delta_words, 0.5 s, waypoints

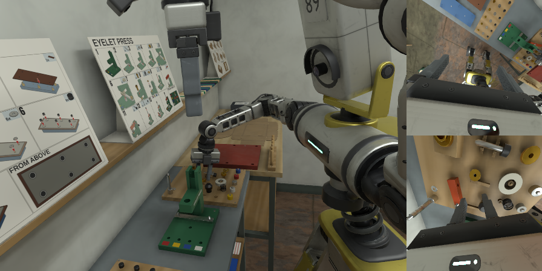R -43 539 940, -17 98 -5, 97 18 18, 35. L -21 81 383, 0 100 0, -4 0 100, 110. Base. Camera 1429, -3 35 94, 100 8 0

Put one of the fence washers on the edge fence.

R left 122 down 6 away 9 cw 30 tipright 10 L right 0 B500500500
